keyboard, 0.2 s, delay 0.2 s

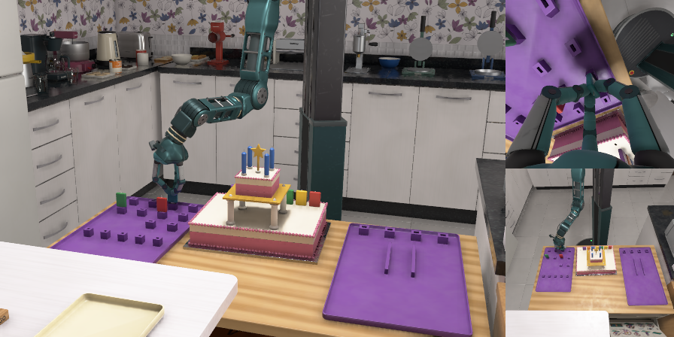R -231 590 1700, 0 100 0, 97 0 23, 4, tips 0 -7 148, 15 8 152, -6 4 148. Base. Camera 653, 0 29 96, 100 -1 0

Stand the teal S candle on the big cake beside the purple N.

> d19 r23 s10 x3 thumb 0 -1 0 index 1 1 1 middle -2 0 1
